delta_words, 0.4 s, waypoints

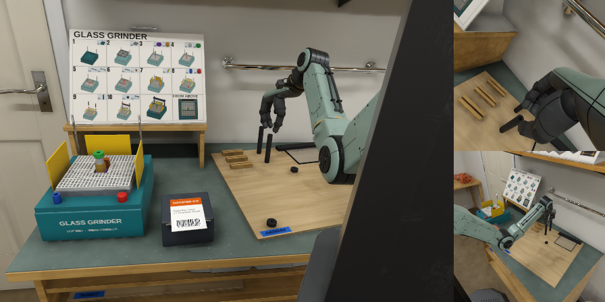R 172 356 939, -1 100 -1, -46 0 89, 24, tips 20 34 149, 31 77 150, 8 78 150, -13 48 80. Base. Camera 509, 2 44 90, 100 -5 0

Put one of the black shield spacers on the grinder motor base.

R left 2 down 40 tipaway 0t500501500i500500500m500499500r500500500 B500500500
